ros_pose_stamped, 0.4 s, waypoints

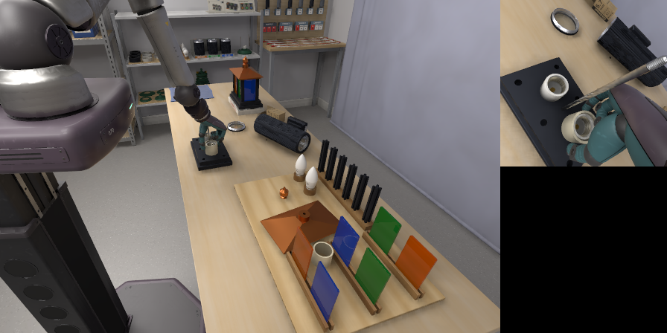R 295 413 64, -12 -9 -99, 77 62 -14, 36, tips 15 11 124, 15 81 125, 6 44 66, -10 41 58, -22 40 52. Base. Camera 367 -487 578, 7 82 -56, 100 -8 1
pose: {position: {x: 0.2955, y: 0.4134, z: 0.0639}, orientation: {x: -0.431, y: -0.899, z: 0.064, w: 0.033}}
gripper: {position: 0.0362}
thumb: {thumb_x: 0.0146, thumb_y: 0.0111, thumb_z: 0.1241}
index: {index_x: 0.0149, index_y: 0.0807, index_z: 0.1253}
middle: {middle_x: 0.0062, middle_y: 0.0440, middle_z: 0.0662}
ring: {ring_x: -0.0099, ring_y: 0.0410, ring_z: 0.0583}
little: {little_x: -0.0216, little_y: 0.0401, little_z: 0.0522}
base: {forward: 0.0000, left: 0.0000, turn_left: 0.000}

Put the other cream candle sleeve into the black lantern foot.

pose: {position: {x: 0.2957, y: 0.4135, z: 0.0791}, orientation: {x: -0.431, y: -0.899, z: 0.064, w: 0.033}}
gripper: {position: 0.0365}
thumb: {thumb_x: 0.0147, thumb_y: 0.0115, thumb_z: 0.1240}
index: {index_x: 0.0149, index_y: 0.0819, index_z: 0.1253}
middle: {middle_x: 0.0062, middle_y: 0.0432, middle_z: 0.0733}
ring: {ring_x: -0.0099, ring_y: 0.0406, ring_z: 0.0653}
little: {little_x: -0.0208, little_y: 0.0390, little_z: 0.0574}
base: {forward: -0.0001, left: 0.0000, turn_left: 0.000}
